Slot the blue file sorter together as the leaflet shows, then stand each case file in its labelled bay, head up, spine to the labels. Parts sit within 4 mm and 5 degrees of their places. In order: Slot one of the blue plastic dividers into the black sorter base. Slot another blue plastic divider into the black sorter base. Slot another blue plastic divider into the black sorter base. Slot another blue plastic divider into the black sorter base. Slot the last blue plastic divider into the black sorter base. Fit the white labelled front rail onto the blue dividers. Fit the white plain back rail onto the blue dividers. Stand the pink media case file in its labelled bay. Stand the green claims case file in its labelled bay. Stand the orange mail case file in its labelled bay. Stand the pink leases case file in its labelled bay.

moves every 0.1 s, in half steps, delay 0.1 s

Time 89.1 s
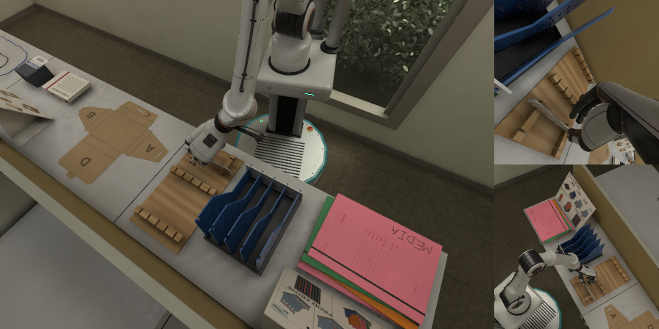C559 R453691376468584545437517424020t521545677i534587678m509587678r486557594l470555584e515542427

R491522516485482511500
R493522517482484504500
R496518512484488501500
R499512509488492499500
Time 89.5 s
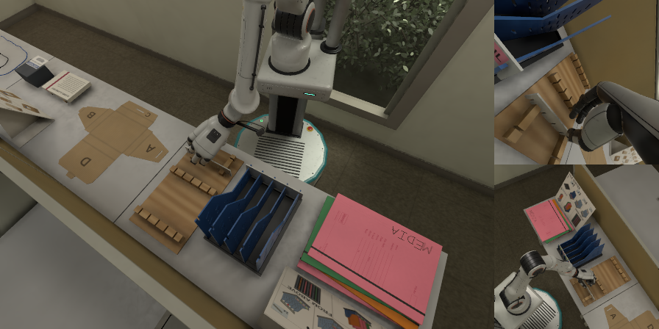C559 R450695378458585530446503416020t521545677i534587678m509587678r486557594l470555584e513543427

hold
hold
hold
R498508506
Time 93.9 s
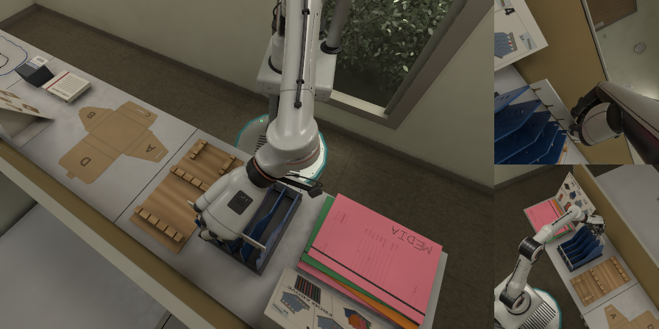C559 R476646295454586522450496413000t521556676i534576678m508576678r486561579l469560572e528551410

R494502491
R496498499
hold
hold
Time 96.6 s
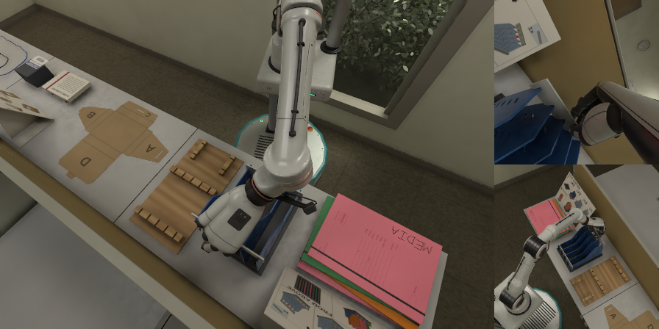C559 R475660293456587523449497414000t521556676i534576678m508576678r486561579l469560572e527558403

R499518502
R499516502
R500514503
R500512503
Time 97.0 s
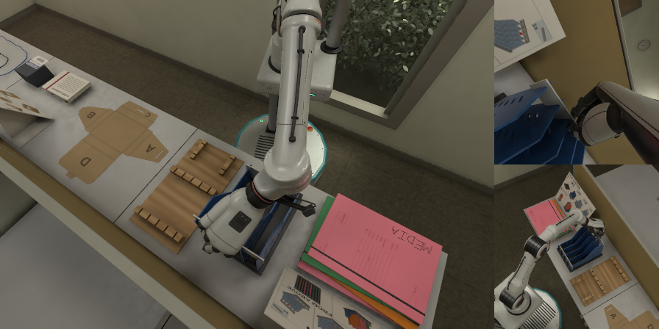C559 R475663293456587523449497414000t521555676i534576678m508576677r486561579l469560572e527559401

hold
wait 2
Rt500507498i499496499m500497499
Rt501500500i500499500m500499500
Rt500499500i500501500m500501500
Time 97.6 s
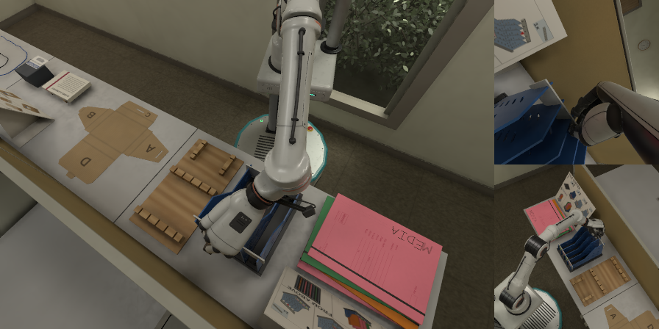C559 R476664293456587523449497414000t521555676i534576678m508576677r486561579l469560572e527560401

Rt500499500i500502500m500502500
Rt500498500i500502500m500503500
Rt500498500i500503500m500503500
Rt500494500i500508500m500508500r500498505l501497503
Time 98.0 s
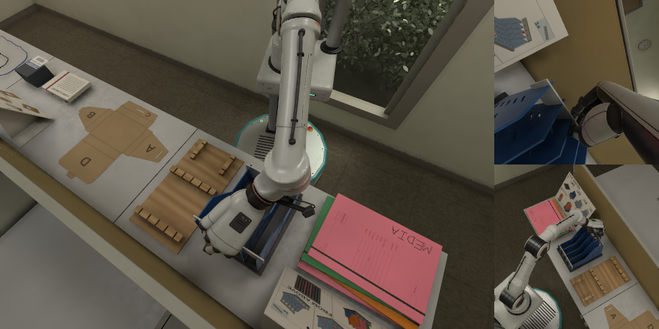C559 R475664293456587523449497414004t521552676i534578678m509578678r486561579l469560572e527560401

Rt500496500l500498504
Rr500497510l501497508
Rt501499500l500500505
Rr500500505l501499503
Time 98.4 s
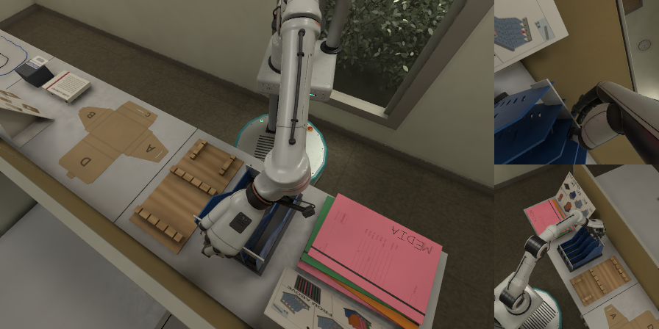C559 R475664293456587523449497414016t521548676i534586678m509586678r486558589l469556580e527560401

Rr500500503l500500502
Rr500500503l500500502
Rl500500502
Rr500499502l501500502
R499494502
R502486501r500500501l501500502
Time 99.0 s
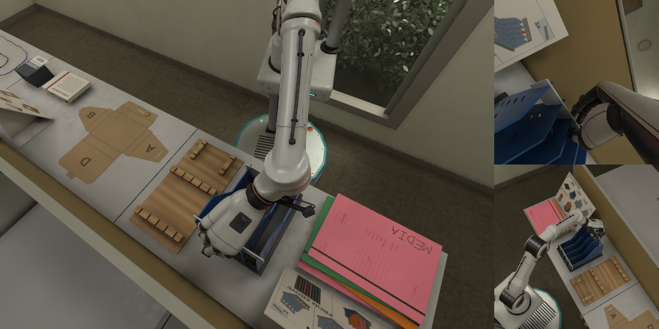C559 R475664293456587523449497414016t521548676i534586678m509586678r486557593l469556582e527560401

R504472501l501499501
R508458499l500499501
R512444504
R518434513
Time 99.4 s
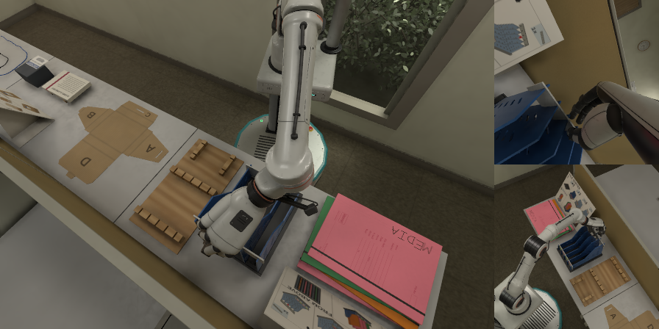C559 R476659292456587523449497414016t522548676i534586678m509586678r486557594l470556584e528558403

R524438525
R527456534
R522474535
R513484526
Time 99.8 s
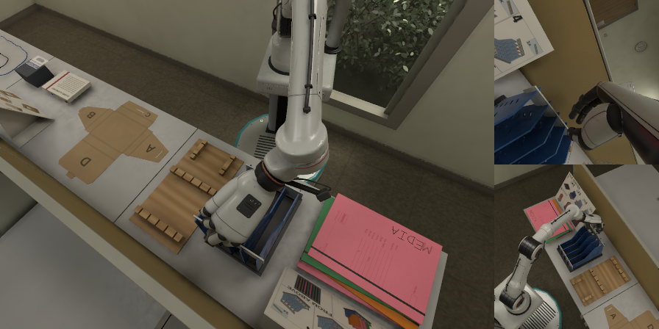C559 R482647298456587522450496414017t522548676i534586678m509586678r486557594l469555584e531550411

R507492515
hold
hold
hold
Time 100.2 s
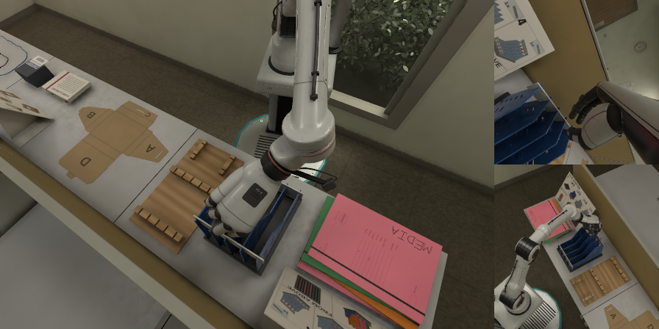C559 R483645300456587522449497414017t522548676i534586678m509586678r486557594l469555584e531549413

hold
B500503500
B501511500
B503522500
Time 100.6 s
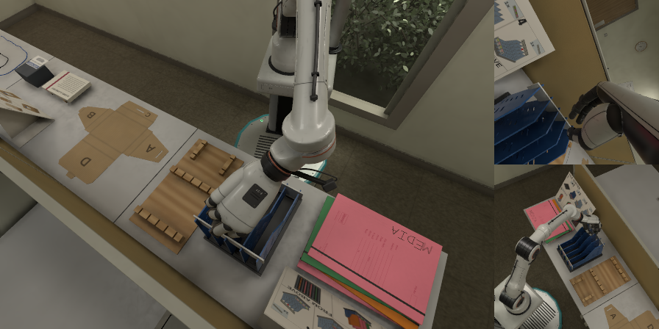C559 R484645300456587523449497414017t522548676i534586678m509586678r486557594l469555584e531549412

B504534500
B505544500
R503496502 B505552500
B506558499
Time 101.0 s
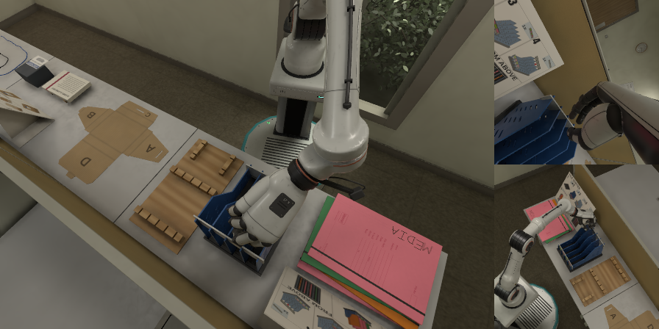C559 R499645294456587523449497414017t522548676i534586678m509586678r486557594l469555584e544549407

B507562499
B507564500
B507566500
B506563500
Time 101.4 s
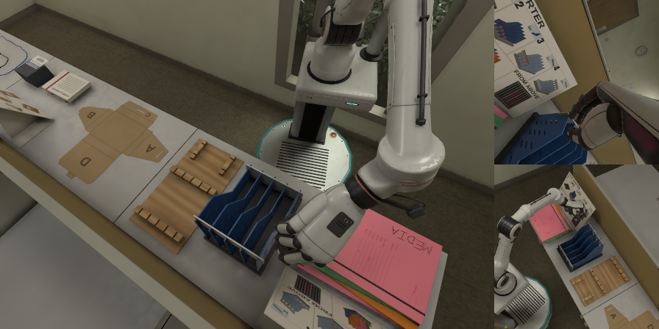C559 R524645285456587523449497414017t522548676i534586678m509586678r486557594l469555584e569549398

B506559500
B506552500
B505543500
B504534500
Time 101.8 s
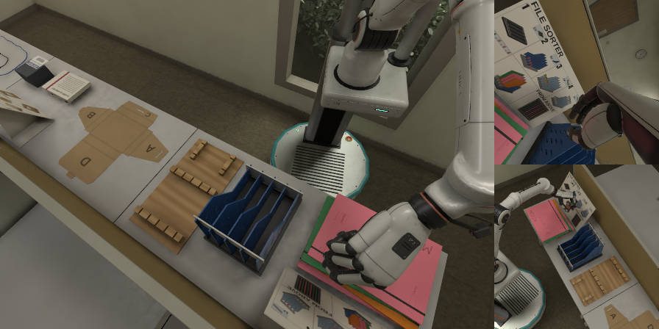C559 R548645276456587523449497414017t522548676i534586678m509586678r486557594l469555584e593549389

B502523500
B501511500
hold
hold
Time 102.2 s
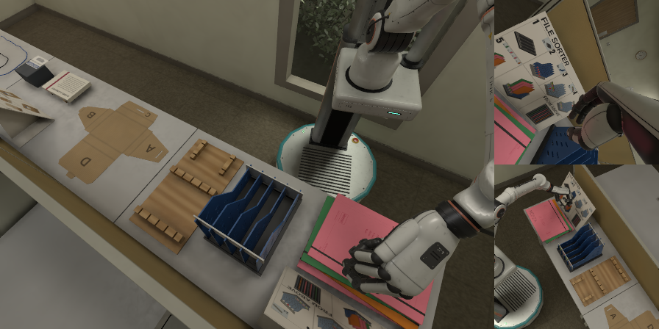C559 R555645273456587523449497414017t522548676i534586678m509586678r486557594l469555584e603549385

hold
hold
R502502504500496500500t500503500i500496500m500497500
R507506505503492500500t500504500i500495500m500496500
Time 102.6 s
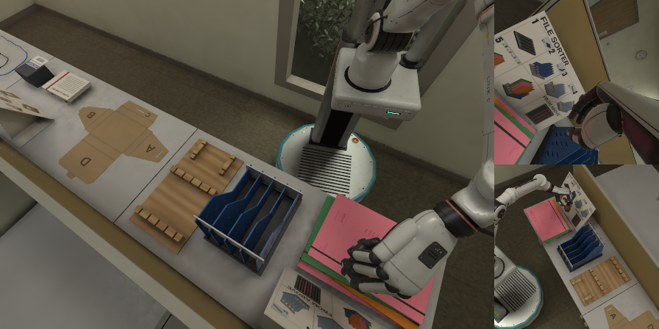C559 R555645273456587523449497414016t522548676i534586678m509586678r486557594l469555584e603549385

R514510508505486496500t500504500i500494500m500496500
R521516508506480495500t500504500i499494500m500496500
R526524509506472495500t500504500i499494500m500496500
R530528509506468495500t500504500i500494500m500496500
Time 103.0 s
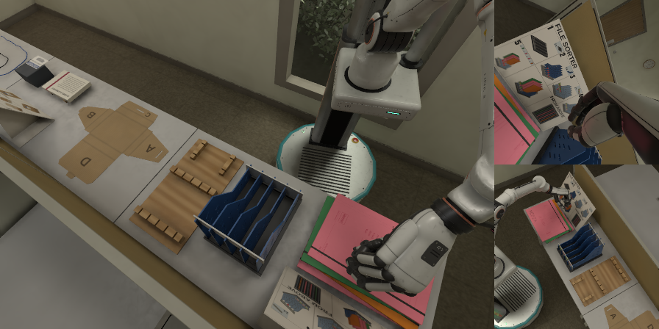C559 R559648274455587521461502408005t522553676i534579678m509581678r486557594l469555584e603548387

R532530510505466493500t500504500m500496500
R532532510505464493500t499504500m500496500
R530532509503466492500t499504500m500496500
R529534508503466492500t500507497i499495498m500497498r500500499l501500499
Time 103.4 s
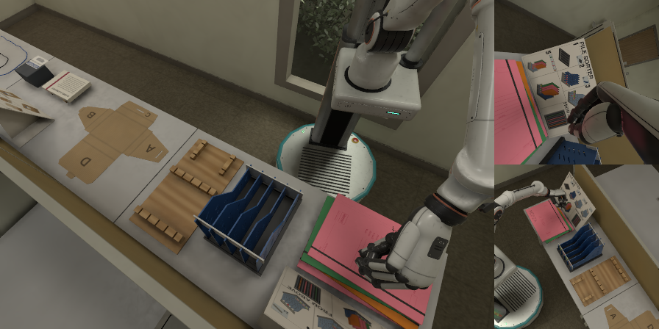C559 R567657275453588512489507401000t521558677i534574678m509575678r486557594l469555584e603545391

R526534509500464493500t502518493i497490496m500492496r500500496l501501497
R524536507497464493500t504529487i496485494m499487493l501501496
R524538505495464494500t503523491i497489495m499490495r500500496l501501496
R522540503493464495500t502514495i498493497m499494497r500500496l501501496
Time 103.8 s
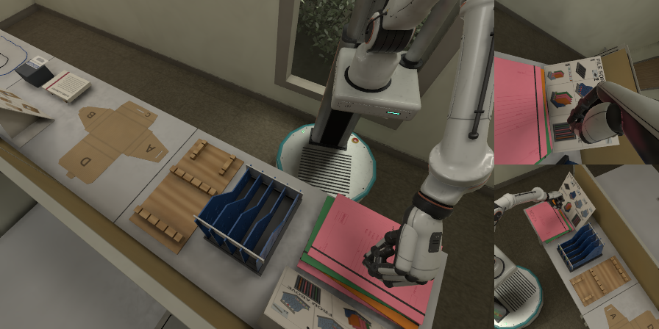C559 R572664275454589501513507401000t521562675i534572678m509572676r486557590l470556581e602544393

R519542504491466496500t501505498i499497499m500499500r500500496
R518544503489466495500t500498500i500501500m500502501r500501496l500501497
R514548500487466498500m500502501r499501496l500501497
R510548497483468500500
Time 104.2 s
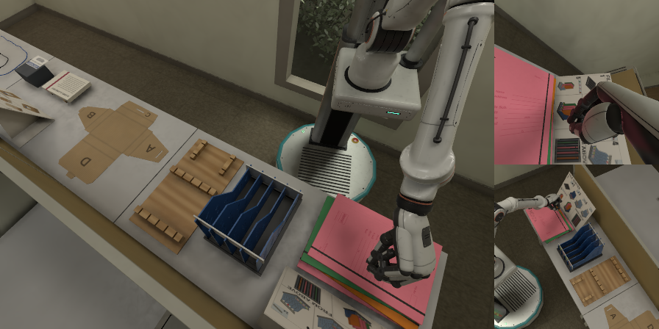C559 R576673274458589483539501408000t521560675i534573678m508574677r486558586l470558577e599545392

R506550495479470502500r499502499l500500499
R502550494477472505500i500499500l500499501
R495550489476476510500t500501500r500501501l501499502
R490548486475478511500m500499500r500500501
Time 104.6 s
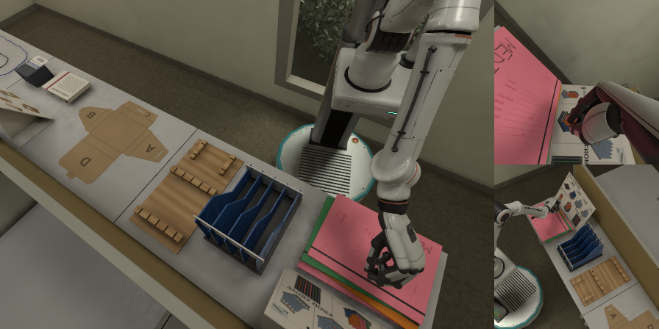C559 R578683271461583461558490419000t521559675i534573678m508575677r486559584l469557576e595549386

R488548482474480513500r500500501
R486546482472482515500t501502500i499498499r500500501
R484538484474486516500
R483530486478492514500l500500501
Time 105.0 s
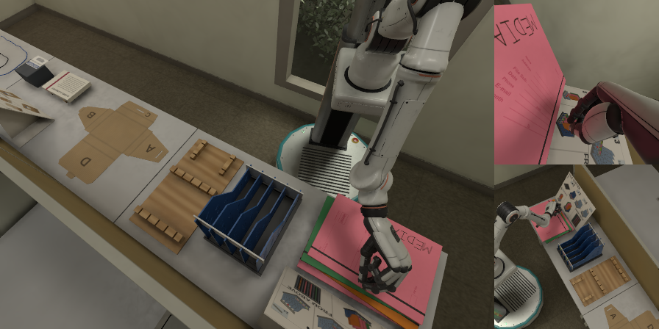C559 R575692266459570441570482431000t521559676i534573678m508574678r486559586l470557577e590559377

R487520491485496511500
R493512495491496509500i499498500
R498504499l501500500
R499500502
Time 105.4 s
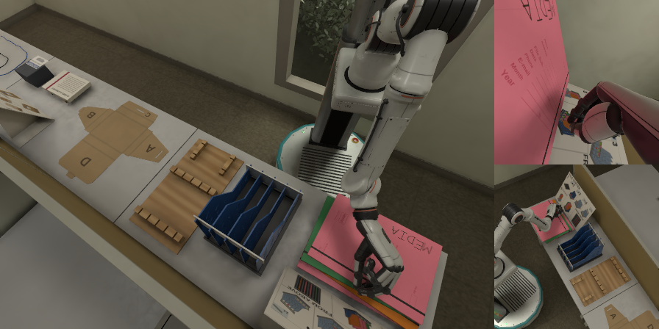C559 R573696263457560433574481435000t521560676i534573678m508574678r486559586l469557578e586567371

hold
hold
R501506498498500499500
R502516494
R500526493
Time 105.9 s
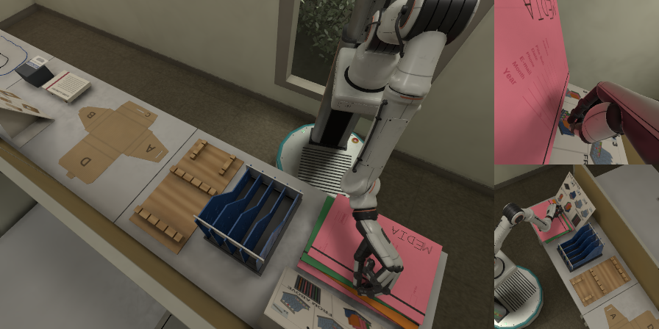C559 R573696263457560433574481435000t521559676i534573678m508574678r486559586l470557578e586568370

R501526498
R508518513
R518508527
R518500530
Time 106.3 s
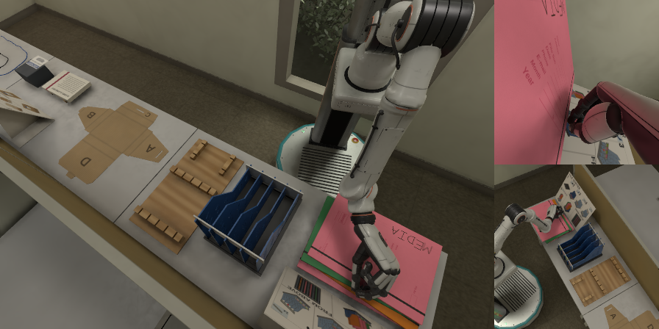C559 R574702263457560433574481435000t521559676i533573678m508574678r486559586l470557578e586572368

R514496522
R503490510
R499480502i500499499
R504464505507496500500t501498500i500502500m501503500r500499502l501499502
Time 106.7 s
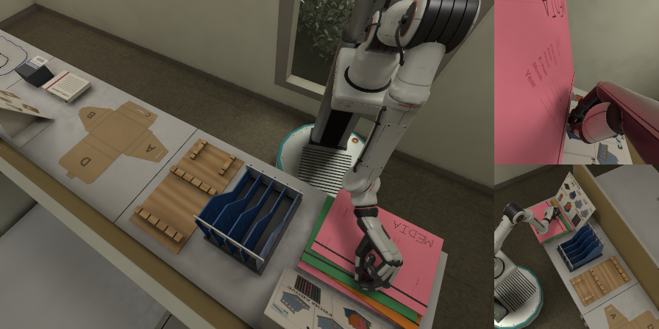C559 R577702267457560433574480436000t521559676i533573678m508574678r486559586l470557578e587570369

R514456518516492502500t500491500i501510500m501509500r500500503l501498504
R526454536524488505500t500486501i502514500m501513500r500501505l500499506
R537464551530486506500i500513500r500500503l500500505
R543468560531486512500i499507500r500500503l500500503
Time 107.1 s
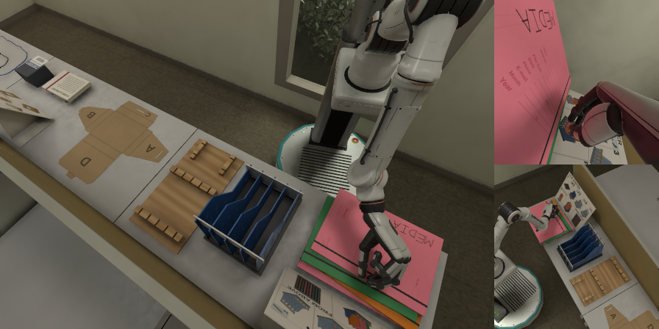C559 R580694271459566436578488438008t521552676i534581678m509582678r486559589l470555581e589560376

R546472562530484514500t500497500r500499502
R546476562527484517500
R545480561528484520500r500499501
R545484561525486523500r500499501
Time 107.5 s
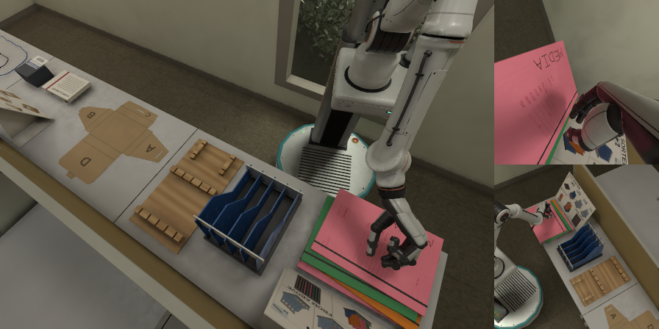C559 R589688284459573446585509448021t521545677i533588678m509588678r486558592l469555584e596548388

R542488562524486525500r500499501
R545492561521484525500
R543494557520484527500
R541498556518484527500
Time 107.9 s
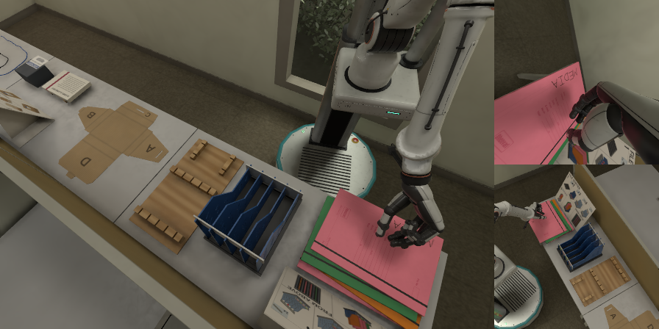C559 R598686297451573453586533461022t521545677i533588678m509588678r486557594l470555584e604541397

R539502555516484529500
R538508554514484529500
R536508550511482530500
R533512550510482531500
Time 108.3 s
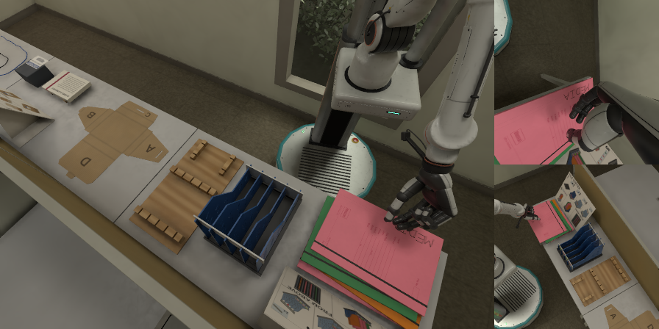C559 R606685309441567454580555477022t521545677i533588678m509588678r486557594l470555584e611538403

R529512545508482530500
R526514543508482530500
R525516540506482529500
R522518538504482530500
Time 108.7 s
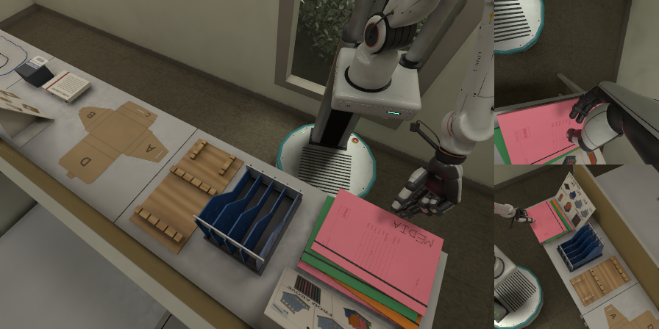C559 R612687318434555449568573491022t521545677i533588678m509588678r486557594l470555584e617538404

R519518536502480531500
R517520532501480530500
R515522528501480530500
R511526525501480530500
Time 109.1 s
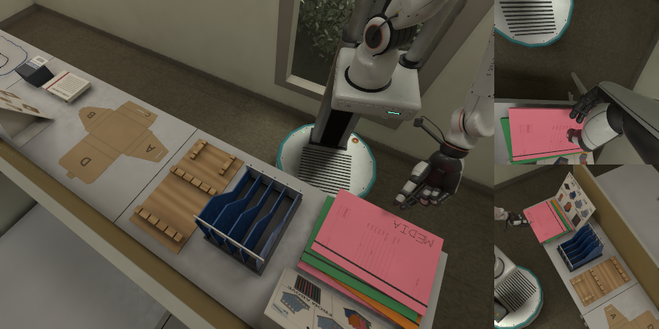C559 R617691325431538438547588502022t521545677i533588678m509588678r486557594l470555584e629543399

R510526524499480529500
R508530520496480529500
R506532516495478528500
R502538511495478528500
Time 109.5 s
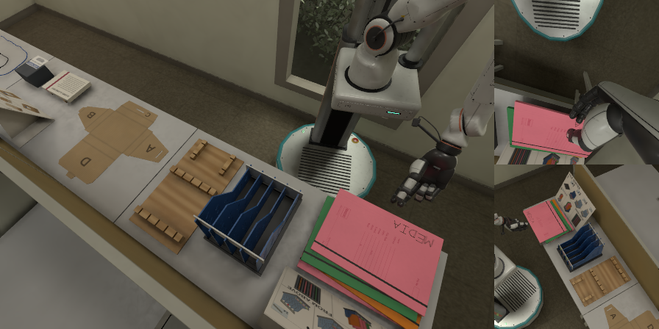C559 R619695329434524429528596506022t521545677i533588678m509588678r486557594l470555584e638549395

R497542508493480527500
R495544504493482524500
R493540500492484519500
R492530497494490513500
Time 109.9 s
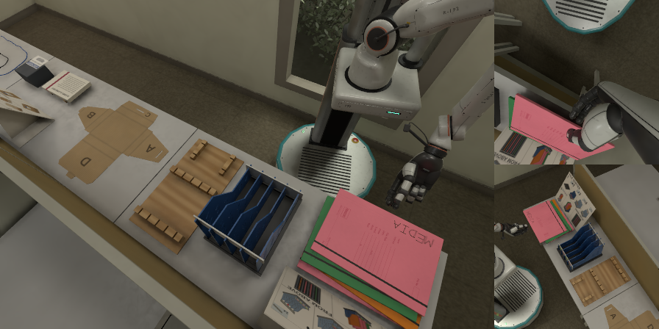C559 R619703329442507419507600504022t521545677i533588678m509588678r486557594l470555584e650563387

R494520498497494508500
R497508498498496503500
hold
R499500502
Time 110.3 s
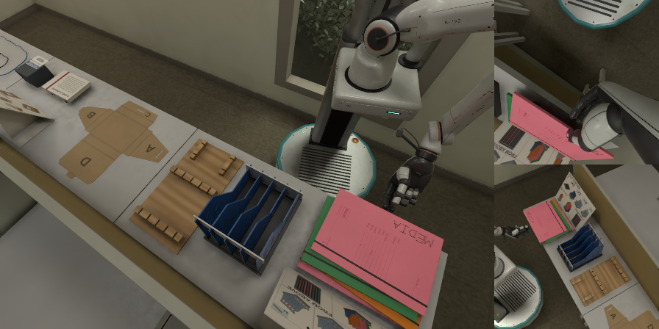C559 R618707328446500416500600500022t521545677i533588678m509588678r486557594l470555584e655571382

hold
hold
hold
R497498500
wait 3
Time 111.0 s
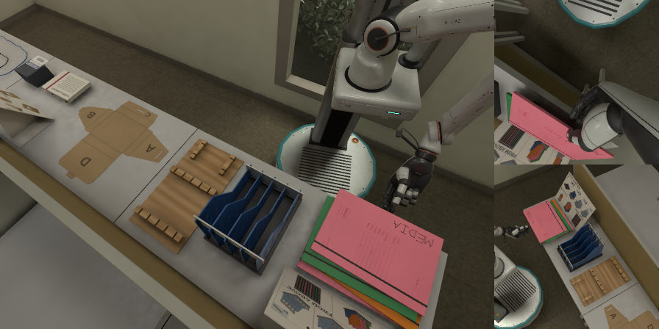C559 R618708328446500416500600500022t521545677i533588678m509588678r486557594l470555584e655571382

R493500493502500501500
R486500485
R480500476
R476500471t500503500i500498500m499497500
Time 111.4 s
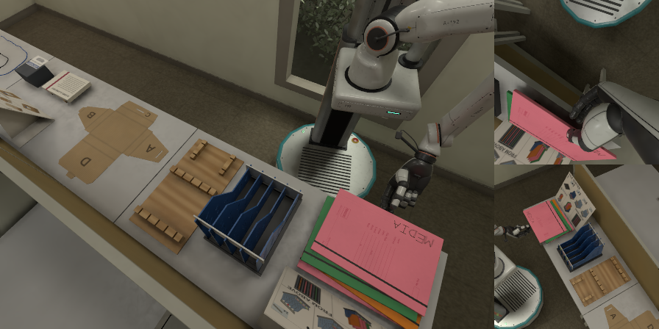C559 R616708326446500416499600501022t521545677i533588678m509588678r486557594l470555584e653571381

R480498473t500505500i500495500m499495500
R486498482t500505500m500495500
R493498493t500505500i500495500m500495500
Rt500504500i500495500m500495500
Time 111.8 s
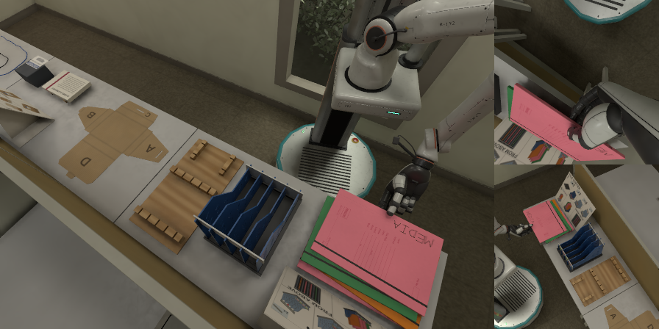C559 R613708321446500416499600501012t521549677i533583678m509583678r486557594l470555584e648571377

Rt500504500i500495500m500495500
Rt500505500i500495500m500495500
Rt500501500i500499500m500499500
Rt501513496i499494498m500494497r500500498l501500498
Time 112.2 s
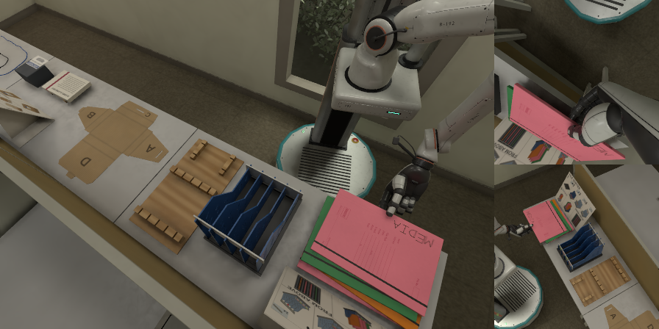C559 R613708321446500416499600501005t521552677i534579679m509579679r486557594l470555584e648571377

Rt503526490i497488495m499489494r500500496l501501496
Rt504534485i496484493m499484491r500500496
R499496502r500500496l501501496
R500488503t504533486i497483493m498483492r500500496l501501496
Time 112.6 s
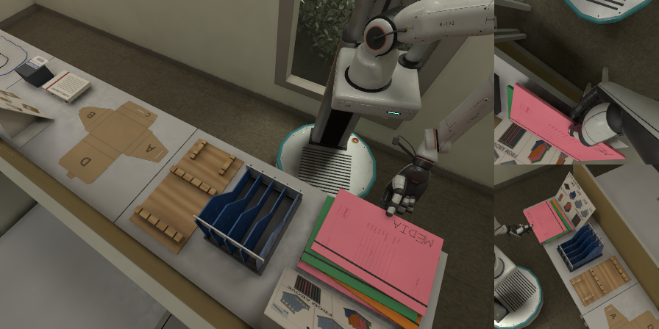C559 R613708321446500416499600501002t521555676i533578678m510578678r486557589l470556580e648571377

R502474504r500500496
R501448506498500499500r500501496l500501497
R501426506498500496500r500501496l500501497
R498410499496504492500
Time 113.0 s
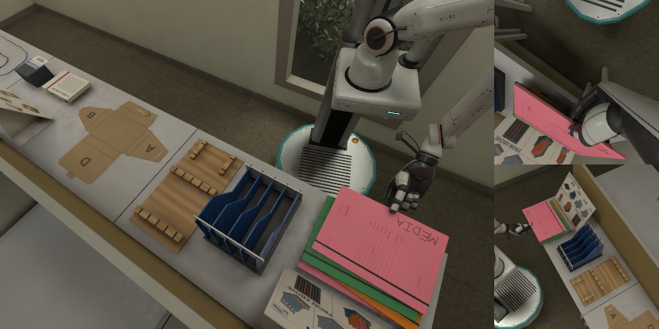C559 R613700321447501415500600501002t521554676i534578678m508578678r486558585l470557576e646566381

R493400490495508487500r499501496l500501497
R485398480492510480500
R480396473489512475500
R476394468486514471500t504535485m500485492r500502499l500501499
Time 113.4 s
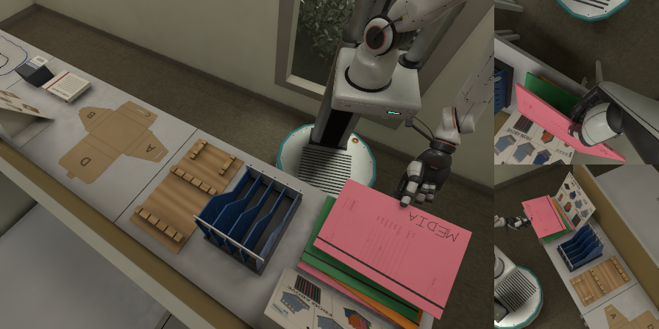C559 R612680319443506418513599498002t521554677i533578678m508577677r486558581l469559573e633547396

R473392466486514468500
R469392468484512467500
R466392471484508467500r499502499
R462392473484506467500
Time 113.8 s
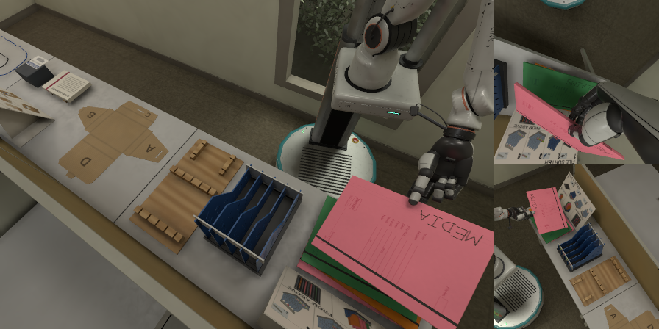C559 R605655311439515423540591486002t521554677i534577678m509577677r486560580l469560572e613532423

R459392476482506467500
R456394479482504467500
R453394484482502467500
R445396491480500469500
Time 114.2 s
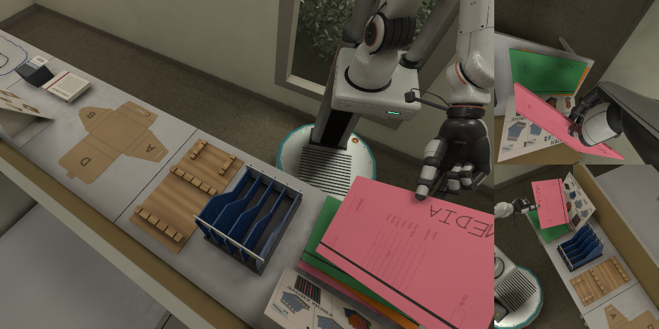C559 R597635307441521422559577476002t521554677i534577678m509577678r485561579l469560572e607530440

R439402496482500470500
R433410504482498473500
R433416511481498474500
R428426518480498476500
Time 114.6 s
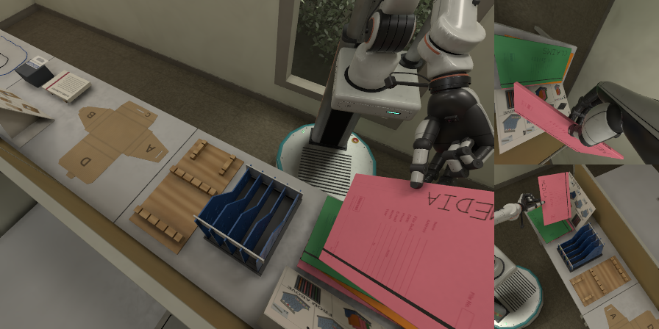C559 R584616306448525418576557469002t521554677i534577678m509577678r485561579l469560572e609532457

R420436527479498478500
R414450535478498479500
R413462544479500481500
R411474550480502483500
